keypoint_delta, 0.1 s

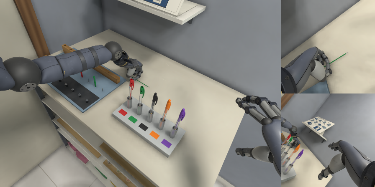R 257 312 208, -5 68 73, -5 -73 68, 96, tips 15 -12 123, 21 106 124, 4 106 125, -13 107 122, -28 104 102. L 20 558 618, 9 99 -8, -66 0 -75, 0, tips 18 -39 106, 19 -52 107, 7 -44 67, -10 -40 60, -21 -40 54. Base. Camera 553, 6 72 69, 100 -8 0

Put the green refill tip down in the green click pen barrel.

R500500500t500500500i500500500m500500500r500500500l500500500 L505500498497500495502500502t501498499i501503499m500500498r500499499l500499499 B500500500
